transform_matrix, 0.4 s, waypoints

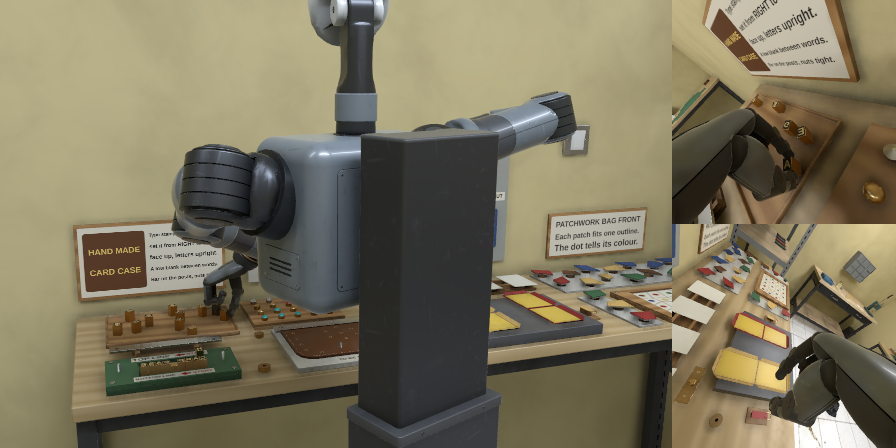R 318 -457 223, 1 0 -100, -65 -76 -1, 12, tips 16 26 123, 25 66 125, 6 44 75, -13 40 67. L 635 -88 31, 1 1 -100, -69 -72 -1, 7, tips 17 -28 124, 25 -59 126, 6 -44 75, -13 -41 67. Base. Camera -787 705 578, 77 -61 -21, -62 -78 0
right matrix: 0.763 -0.646 0.009 0.318 -0.646 -0.763 -0.001 -0.457 0.008 -0.005 -1.000 0.223; gripper: 0.012; thumb: 0.016 0.026 0.123; index: 0.025 0.066 0.125; middle: 0.006 0.044 0.075; ring: -0.013 0.040 0.067
left matrix: 0.719 -0.695 0.009 0.635 -0.695 -0.719 0.008 -0.088 0.001 -0.012 -1.000 0.031; gripper: 0.007; thumb: 0.017 -0.028 0.124; index: 0.025 -0.059 0.126; middle: 0.006 -0.044 0.075; ring: -0.013 -0.041 0.067
base: 0.000 0.000 0.000

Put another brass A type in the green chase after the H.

right matrix: 0.763 -0.646 0.009 0.318 -0.646 -0.764 -0.001 -0.457 0.007 -0.005 -1.000 0.223; gripper: 0.013; index: 0.025 0.067 0.125; middle: 0.006 0.044 0.074
left matrix: 0.720 -0.694 0.008 0.635 -0.694 -0.720 0.009 -0.088 0.000 -0.012 -1.000 0.033; gripper: 0.000; thumb: 0.018 -0.039 0.121; index: 0.024 -0.049 0.122; middle: 0.006 -0.044 0.072; ring: -0.013 -0.041 0.064
